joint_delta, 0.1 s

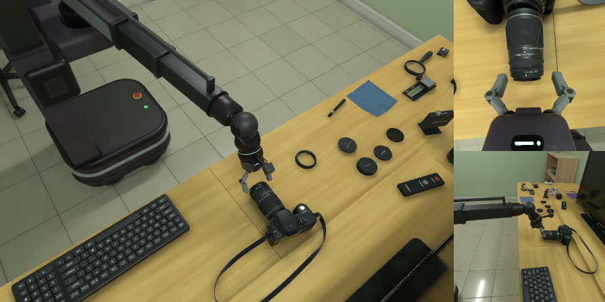R joints 81 176 201 -9 -59 16, 171 -951 56, -5 -53 -84, -100 9 0, 70. Torso joints 455. Camera -204 -1237 889, 37 43 -82, 81 -59 5

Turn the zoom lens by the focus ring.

R498499499464595518500
